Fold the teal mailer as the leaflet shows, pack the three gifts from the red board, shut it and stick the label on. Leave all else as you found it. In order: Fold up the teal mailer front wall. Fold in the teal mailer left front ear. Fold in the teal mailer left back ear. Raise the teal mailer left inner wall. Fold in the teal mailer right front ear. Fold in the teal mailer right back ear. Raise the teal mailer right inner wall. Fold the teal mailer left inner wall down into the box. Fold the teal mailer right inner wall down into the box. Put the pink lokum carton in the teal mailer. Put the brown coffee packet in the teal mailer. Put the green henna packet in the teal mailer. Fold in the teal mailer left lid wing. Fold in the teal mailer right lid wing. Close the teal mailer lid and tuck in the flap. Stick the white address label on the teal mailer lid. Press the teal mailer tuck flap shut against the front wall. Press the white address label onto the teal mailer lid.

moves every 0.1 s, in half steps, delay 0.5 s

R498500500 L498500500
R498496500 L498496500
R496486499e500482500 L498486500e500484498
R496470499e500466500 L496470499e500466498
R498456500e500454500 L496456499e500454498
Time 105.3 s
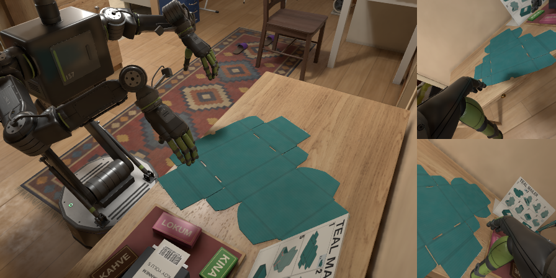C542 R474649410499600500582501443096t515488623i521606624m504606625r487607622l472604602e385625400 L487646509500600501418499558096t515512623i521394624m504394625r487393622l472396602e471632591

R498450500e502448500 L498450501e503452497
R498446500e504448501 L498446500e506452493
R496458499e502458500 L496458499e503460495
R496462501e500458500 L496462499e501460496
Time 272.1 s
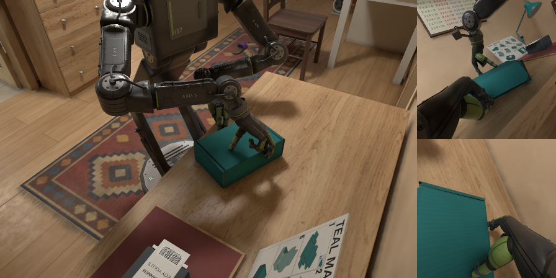C542 R526669426479597484598520491096t515491624i523604625m506602625r490540566l479539560e436611426 L507682471516579441454559566000t515453622i524451625m505453624r490458558l478459553e558642537

L513464483r500501502l501501502e523466489
L513466481502500500500r500501503l501502503e522466487
L512470478502500500500r500501504l501501504e521468491
L515482475t499501500r500501503l500501503e520472495
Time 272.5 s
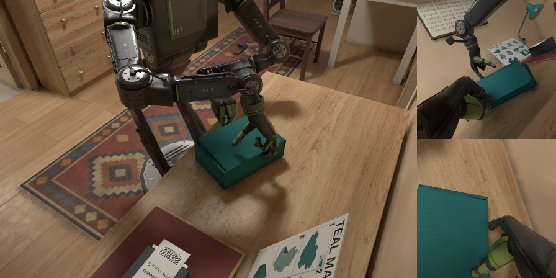C542 R528666426457589486590542491096t516491624i522603625m506602625r490540566l479539560e449606428 L510677468516578440455560566000t514453622i524451625m503453623r490457556l478458551e560640537

Ri503497500 L517496473i500501499
R494504507501498496500 L515506481t499501500
R490506508500498485500 L511508488500500500500t499499500i499502499m500494504r500500501
R488508507501498482500 Lt500486495i497508497m500499501
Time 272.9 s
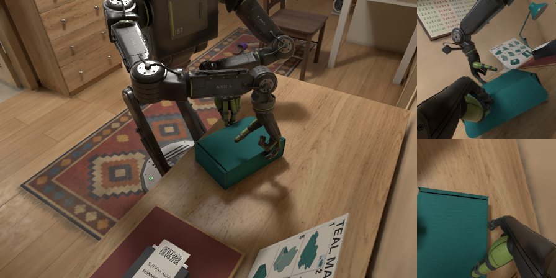C542 R529665426447584487585552491096t515491624i523603625m506602625r490540566l479539560e456604430 L513669464515579441454558567000t515456622i525449626m504452623r490458557l478459552e564635535

R488508507501498482500i503494502 Lt502474488i495514494m500504498r500500499l501500499
R489508510499498481500 Lt501479491i496512495m500503500
R489508510499496481500i503492503 L502508499t501485494i497508497m500501501
R490510508501496482500i503491503 L499508504t500491497i498505498m500499502
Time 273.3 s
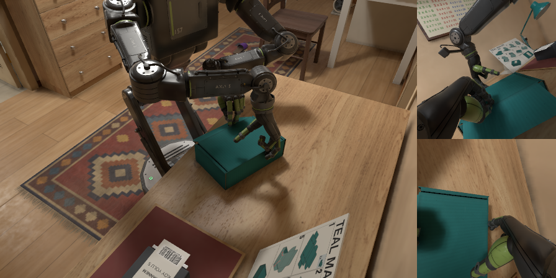C542 R529665426449585487586551491096t515491624i523604624m506602625r490540566l479539560e455604430 L515666459515580442454558567000t516458622i525449625m505456621r490459560l478460554e565632534

R490510508501498482500i503491503 L493508513t500493498i497505498m500496503r499500501l500500501
R490508508499498487500i503491503 L492508515t500491497i497506497m500497502
Ri503492502 Lt501490497i497508497m501500501
R496502509 Lt501489496
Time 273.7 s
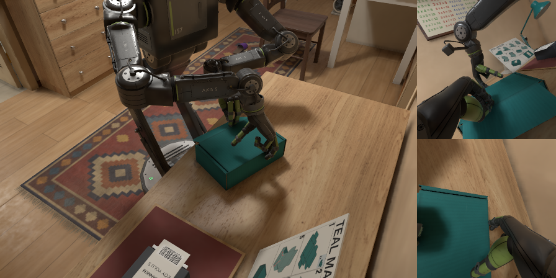C542 R527667426462591486592537490096t515491624i523606624m506602625r490540566l479539560e446607427 L516666459514580442454557568000t516456622i525451625m505457620r490459559l479460554e566632534

Lt501488495i497510496m500501500
Ri502496501
Ri501497501 L496506509t500492496i498507497m499498502r500499497l500499498
Ri501498501 L481504526t499501500i500503499m500494504e498502500
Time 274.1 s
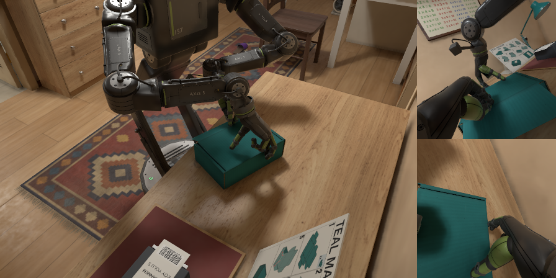C542 R527668426474595485596525490096t515491624i524602625m506602625r490540566l479539560e439610426 L515666460515580442454558567000t516454622i524449626m505456621r490459560l479460554e565633534

L466502545t499503500i500502499e492510500
Ri500499500 L459502554500500500500r500500501l501500500e487516501
Ri500499500 L459508554t498502500l501501501e485522509
Ri500501500 L463520548r500501502l501501502e482538530
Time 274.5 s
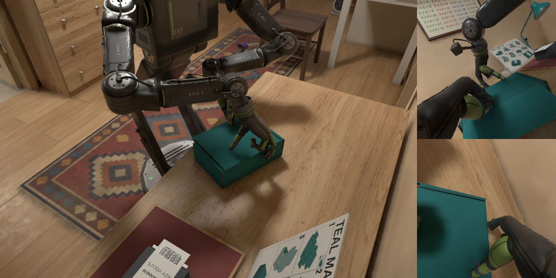C542 R526668426474595485596524490095t515491624i525600626m506602625r490540566l479539560e438610426 L515666460515580442454558567000t516454622i524449626m505457621r490459560l478460555e565633534

Ri500504499 L468532543e481550551
Ri500505499 L479548532e487542552
Ri500504499 L487550519t499502500m499495503r500500501e495522534
Ri500503499 L493532511e505504514
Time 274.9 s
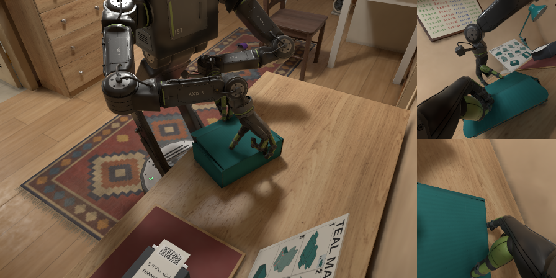C542 R526668427474595485596525491095t515491624i525599626m506602625r490540566l479539560e438610426 L509666468515580442453557567000t516455622i525448626m505455622r490458558l478459553e562636534

Ri499502499
L500502502i499502500
hold
R497502503
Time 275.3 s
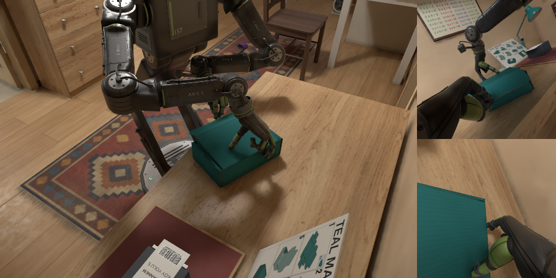C542 R526669427474595485596525491095t515491624i525600626m506602625r490540566l479539560e438610427 L503672476515580442453557567000t516455622i525448626m505455622r490459560l479460554e556647542

R493502504500500498500 L498504501498500500500e507496506
R488504507499500496500 L496506501497500497500m501500500e505502514
R486506507500500494500 L496508501495500497500i499502499e502504515
R486506507i501505498 L498506501e505502514
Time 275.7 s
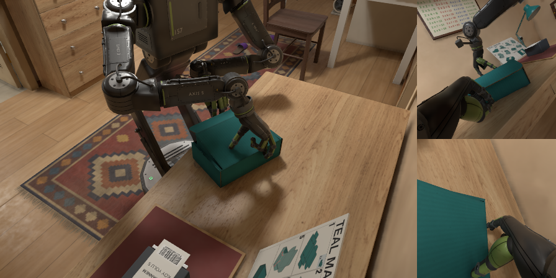C542 R526668427474595485596525491096t515490624i524599626m506602625r490540566l479539560e439610426 L502676477515580442453557567000t516456622i525448626m504451625r490459560l479460555e555648544

R488506505500500498500i501506498 L498504501499500498500t500499500
R493506504500500498500
Rt502499500i502505498 Lm500500499
Rt503499500i502505498 Lm500500499
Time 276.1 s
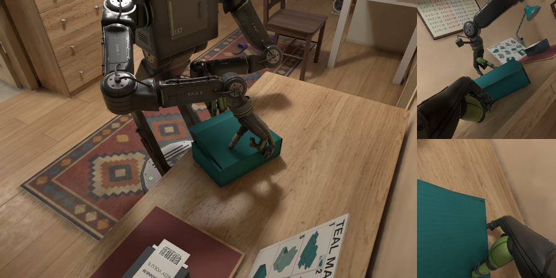C542 R526668427475596485597524491095t514491624i523599626m506602625r490540566l479539560e437610426 L502677477515579441454558567000t515457622i524449626m504450625r490459560l479460555e555649545

Ri502505498 L498496501m499500500
Ri502505497 L496484499500502500500m500500501
R493506504t504498499i502505497 L497478495
R490506506500500500500i501505497 L502490490
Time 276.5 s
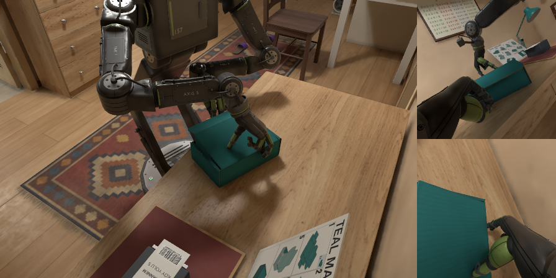C542 R525668427477596485597522491095t513492624i523601626m506602625r490540566l479539560e435610426 L502677477517578440455560566000t515457622i524449626m505451625r490459560l479460555e554651547

R486508505500500502500i501506497 L508506485m500499500
R488508505501500502500t506498500i501506497 L511514482i499502499m500498500
R492508506501500502500i502506497 L511514480498500500500
R496508509501500502500t507499500i503506497 L511512480
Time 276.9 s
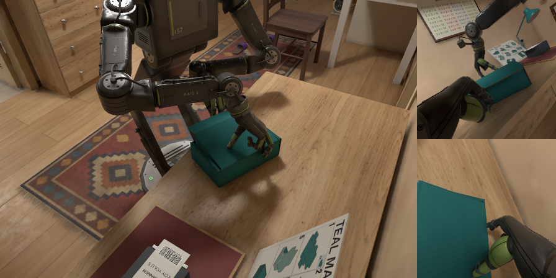C542 R524668427477596485597522491095t513492624i524602626m506602625r490540566l479539560e435610426 L502675477516578440455560566000t515457622i524449626m505452625r490459560l479460555e554651547

R496508509501500502500t508499500i503506497 L513510481499500498500
R496508509501500502500t509500500i503506497 L513510481e518482488
Rt510501500i503505497 L511508482m500497501
Rt511502500i503505497
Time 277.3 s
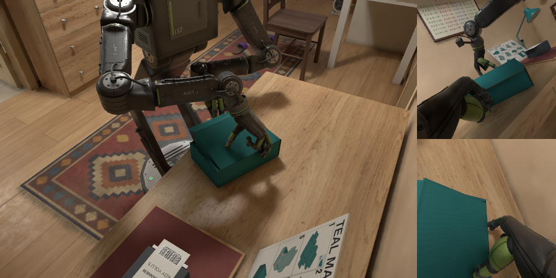C542 R523668427475596485597524490096t512491623i523605624m506602625r490540566l479539560e435610426 L503676474516578440455560566000t516458623i524449625m505454624r490459560l479460555e554650547

Rt512504501i502505497 L503500495
Rt513504501i502505497
Ri502504497
R496510509502500500500t514504501i502504497 L501496496t501499499i500503499
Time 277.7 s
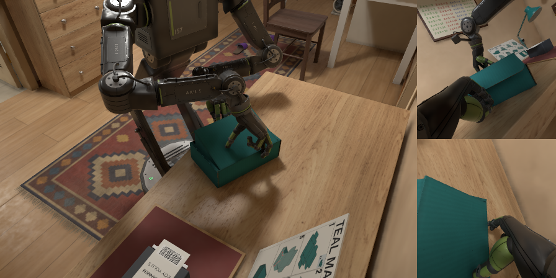C542 R524667427472595485596527490096t511490623i524607624m506602625r490540566l479539560e437609426 L506679471517577439455562565000t516458623i524449625m505454624r490459560l479460555e555649546

R496506507502502507500i502504497 L504484491502502500500m500496501
R497504505503506513500t514504501i502503497 L507472487503502503500
R500502506502504517500 L510468486503502503500
R502500507503502519500i501501498 L510470486504502501500
R504498509503502519500t510503501i500498501 L510470484504502501500e523472481
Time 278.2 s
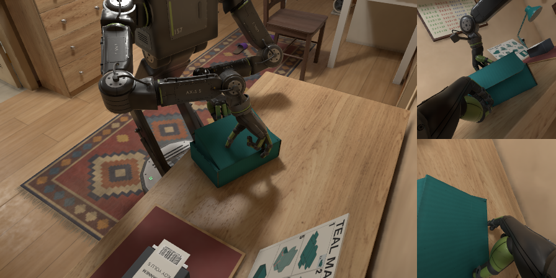C542 R523667427471595485596527490096t512491623i524608623m506602625r490540566l479539560e437609426 L506679470517577439455562565000t515458623i524449625m505454624r490459560l479460555e556649546

R506498508503502519500t509503501i500496502 L511472482503502503500
R506498508503500519500t507503501i500494503 L512474478503502503500
R506498508501500519500t506503501i500493503 L514480477506502501500m500497501
R502498509t505503500i500492503 L517488475506502501500
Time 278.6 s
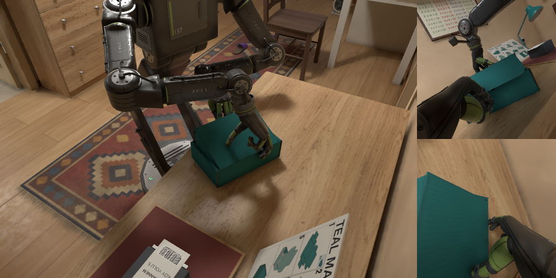C542 R523666426462592486592537489096t517492623i525610622m506602625r490540566l479539560e442607427 L507674468515578440455560566000t516458622i524450625m505454624r490459560l479460555e557647545

Rt503502500i500493503 L514494477503502503500
Ri500493503 L507498487
Ri501493503
R494504507t502503501i501492503
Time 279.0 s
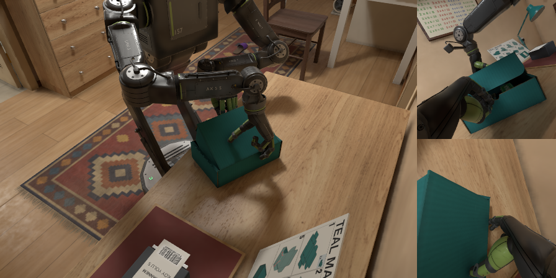C542 R524665426449585489586551490096t519492624i524609622m506602625r490540566l479539560e451605428 L510669464513580442454557568000t516458622i524450625m505453624r490459560l479460555e560644542

Rt501503500i501492503
Rt500503500i501492502 L500502500
Lm500498501
Rt498501500
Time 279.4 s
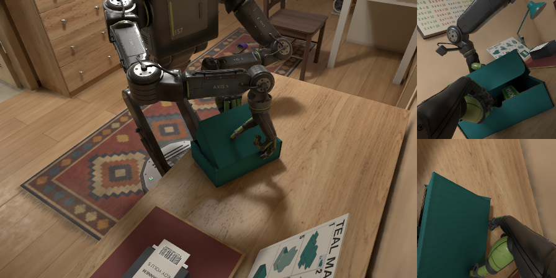C542 R525664426445583489583554490096t519492623i523607624m506602625r490540566l479539560e454604429 L512667460512582444454554570000t516458622i524450625m505453623r490459560l479460555e562641541

Rt496497501
Ri502500500
Rt497497500i503502499
Ri503503499
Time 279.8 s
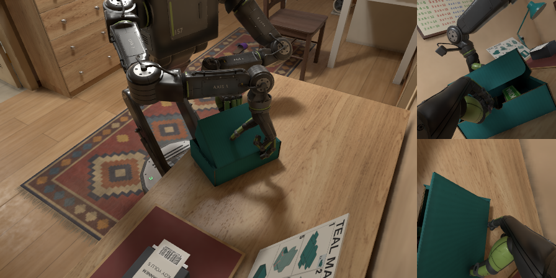C542 R525664427445583489583554490094t520494623i523602625m506602625r490540566l479539560e454604429 L512667460511582444454555570000t516458622i524450625m505452624r490459560l479460555e562641541

R492502506501502496500i503504499e507502504 Lm500499500
R486504507499508487500i503505498e488504497
R484506506499508481500i502505498
R486508507499504481500i502504498
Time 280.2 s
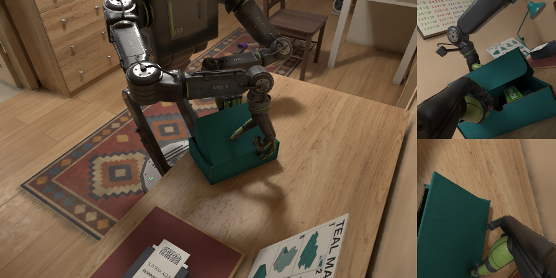C542 R525665427445583489583554490093t516492624i523597627m506602625r490540566l479539560e454605429 L512667460512582444454555570000t516458622i524450625m505452624r490459560l479460555e562641541

R488512507497502481500i501504498 L497502505t500498500
R488512505497500481500t503502501i501505497 L493500511m501499501
R488512505497498481500t503503501i501506497 L493502513
R488512505499498481500t504504501i501507496 L494502509e507492496
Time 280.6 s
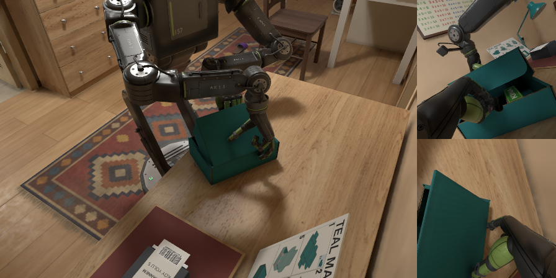C542 R524665427448585490585551487096t515491624i524600626m506602625r490540566l479539560e451604428 L513667460512582444454555570000t516458622i524450625m505453624r490459560l479460555e562641541

R490514506498500483500i501507496 L494502507
R489516503496500483500t504505502i501506497 L495500505
R491514504498500485500i500502499 L497502503
Rt504505502
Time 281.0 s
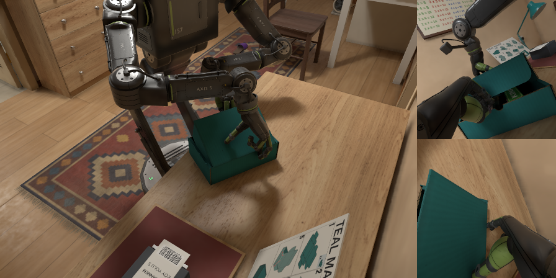C542 R523666427460591489591538484096t513489623i524601626m506602625r490540566l479539560e443606426 L512667461512582444454554570000t516458622i524450625m505453624r490459560l479460555e562641542

Rt504505501i500498501 Lt500498499m500497501
Ri501497502
Rt504506501i501495502 Lt501499499
R493512504500500494500t504506502i501494503 L496492507502502500500
